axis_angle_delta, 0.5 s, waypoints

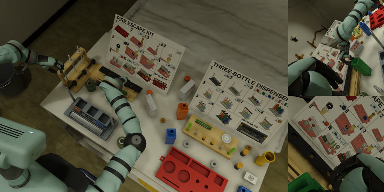R 655 21 89, 0 0 -100, 100 1 0, 25, tips 12 21 105, 18 58 105, 3 58 105. L 491 253 265, 14 -15 -98, -63 75 -21, 14, tips 12 -26 105, 18 -53 106, 3 -53 105. Base. Camera 203 -406 1192, 38 25 -89, 54 -84 0

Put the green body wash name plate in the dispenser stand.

right position: 0.2 0.1 -3.3; rotation: 0.48 0.50 0.72 0.7; gripper: 0.6; thumb: 0.0 1.0 0.0; index: 0.0 -0.9 0.0; middle: 0.0 -1.1 0.0
left position: 0.0 0.0 0.0; gripper: 1.4; index: 0.0 0.0 0.0; middle: 0.0 0.0 0.0
